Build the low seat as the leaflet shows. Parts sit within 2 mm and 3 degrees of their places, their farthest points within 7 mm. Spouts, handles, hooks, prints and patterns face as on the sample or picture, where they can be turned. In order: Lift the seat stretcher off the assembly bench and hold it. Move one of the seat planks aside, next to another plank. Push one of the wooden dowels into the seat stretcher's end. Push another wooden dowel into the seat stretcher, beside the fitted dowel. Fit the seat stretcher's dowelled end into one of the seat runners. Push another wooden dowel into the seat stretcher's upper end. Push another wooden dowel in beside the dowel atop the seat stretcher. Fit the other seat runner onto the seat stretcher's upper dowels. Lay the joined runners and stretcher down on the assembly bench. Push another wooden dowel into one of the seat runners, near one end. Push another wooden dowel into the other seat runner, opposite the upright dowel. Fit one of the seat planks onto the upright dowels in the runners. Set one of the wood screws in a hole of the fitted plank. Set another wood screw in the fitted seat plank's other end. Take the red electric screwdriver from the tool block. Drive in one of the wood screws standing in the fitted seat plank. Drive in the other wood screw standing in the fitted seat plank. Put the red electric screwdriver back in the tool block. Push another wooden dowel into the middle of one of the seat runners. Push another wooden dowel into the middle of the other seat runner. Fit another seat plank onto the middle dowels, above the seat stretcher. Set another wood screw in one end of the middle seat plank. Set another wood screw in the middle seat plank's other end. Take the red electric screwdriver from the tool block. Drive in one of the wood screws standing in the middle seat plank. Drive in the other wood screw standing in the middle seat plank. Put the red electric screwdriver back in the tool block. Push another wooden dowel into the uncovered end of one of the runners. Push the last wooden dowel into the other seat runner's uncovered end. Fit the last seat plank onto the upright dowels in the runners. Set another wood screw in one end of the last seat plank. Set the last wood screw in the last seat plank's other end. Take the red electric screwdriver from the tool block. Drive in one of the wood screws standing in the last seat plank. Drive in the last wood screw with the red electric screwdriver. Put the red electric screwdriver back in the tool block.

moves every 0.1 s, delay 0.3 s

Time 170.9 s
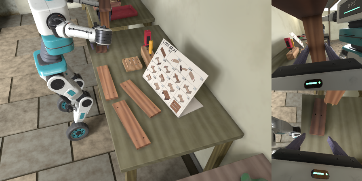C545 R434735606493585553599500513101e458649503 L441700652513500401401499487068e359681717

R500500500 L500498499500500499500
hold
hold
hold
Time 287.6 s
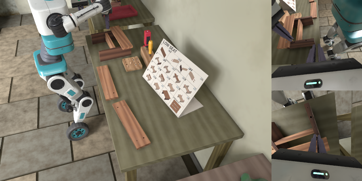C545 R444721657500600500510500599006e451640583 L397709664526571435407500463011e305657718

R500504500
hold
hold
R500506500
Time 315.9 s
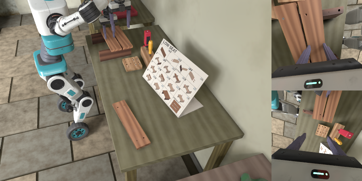C545 R477675570500600500590500544096e445616502 L451724626500600500407500464056e401618667

hold
hold
R506510499500502500460 L500507500
R511522496500505500460 L500497501
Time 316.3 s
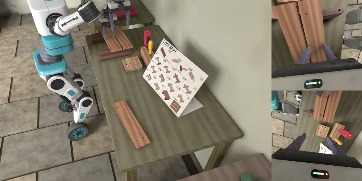C545 R476675570500600500590500544096e445616502 L451725626500600500407500464056e401619667

R515533493500509500460 L496482504
R517540492500511500500e510521494 L490470509
R518544491500512500460e511524495 L478474521
R520546490500513500460e510527495 L469485532e471478527
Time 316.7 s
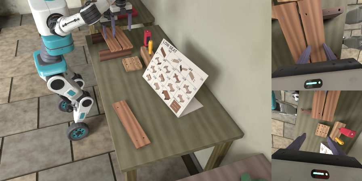C545 R479680570500600500592500540096e446618502 L451724626500600500407500464056e401618667

R520545490500513499460e509524496 L464490537e467480530
R519544491500512499500e507520498 L462491537e465485532
R518545491500512499500e508523499 L463491537e464496539
R519546491500512499500 L463490538e461506545
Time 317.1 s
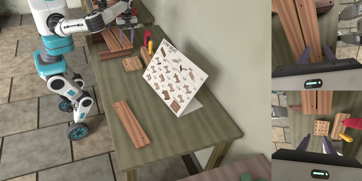C545 R488701565499600500598501520056e451628500 L440714637501600500407500464056e391609676

R520545491500512499500 L463490538e458515548
R518542491500512499500 L463491537e455519545
R513532494500509499500 L463491537e453525541
R509520496500505499500 L463490538e449532538
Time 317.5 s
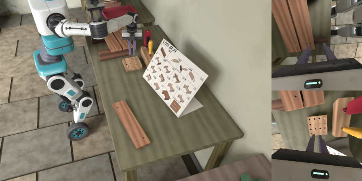C545 R496721561500600500600500502016e454638500 L423709653501600499407500464056e374606693

R504509498 L462491539e446532531
L463491539e446534524
R500500500500500500500 L463490538e446535517
L462490538
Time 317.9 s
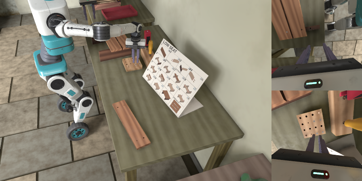C545 R501733558500600500600500490016e457643502 L407705669501600499407500464056e352617712

L462490539
L464491537
L473493528
L483496518
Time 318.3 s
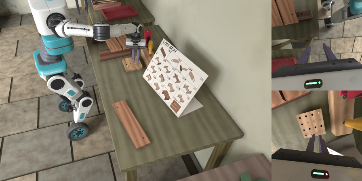C545 R501734558500600500600500490016e457643502 L393701683501600499407501464056e326633720

L492498510
L497499504
hold
hold
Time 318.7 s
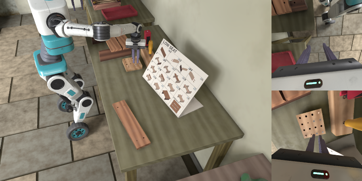C545 R501733558500600500600500490016e457643502 L381698695501600499407501464056e311647720

hold
hold
hold
L500501500
hold
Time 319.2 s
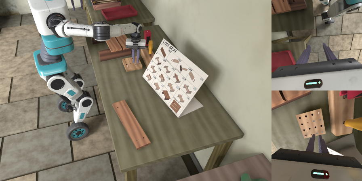C545 R501733558500600500600500490016e457643502 L381698696500600500407500464056e311648720

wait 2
R500503501
R500508503
R500512505
R500514505
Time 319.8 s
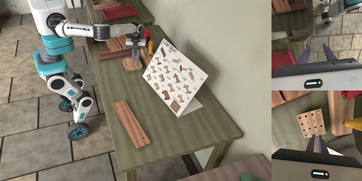C545 R501734559500600500600500490016e457643502 L380698696500600500407500464056e311648720

R500515503
R500513501e502510501
R500507500
hold
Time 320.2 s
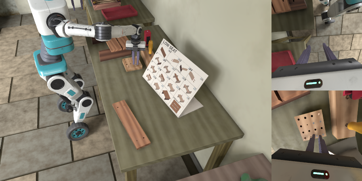C545 R501738560500600500600500490016e458644504 L381698696500600500407500464056e311648720

hold
R500500500500500500483
hold
hold
hold
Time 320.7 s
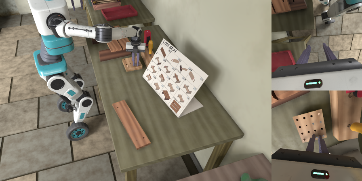C545 R501742560500600500600500490016e459647505 L381698696500600500407500464056e311648720

hold
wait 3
R500492500
R500483501
R497475504
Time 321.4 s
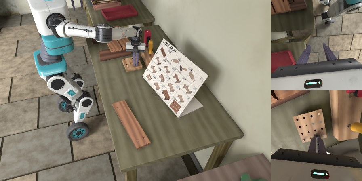C545 R501742560500600500600500490006e459647505 L381698696500600500407500464056e311648720

R492470509
R485470521
R478473531
R474475535e504484517
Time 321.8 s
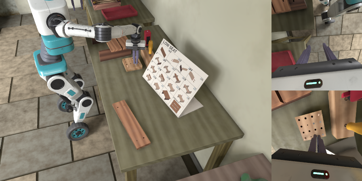C545 R501735561500600500600500490006e458645504 L381698696500600500407500464056e311648720

R473475536e504483519
R474475536e504484521
R474476536e504486522
R473481537e504487524
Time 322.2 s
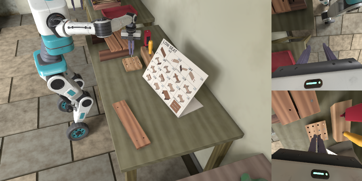C545 R492723573501600500600499490006e459639508 L381699696500600500407500464056e311648720

R472488538e504488528
R471495539e504491532
R471499540e503493535
R470500541e502494537
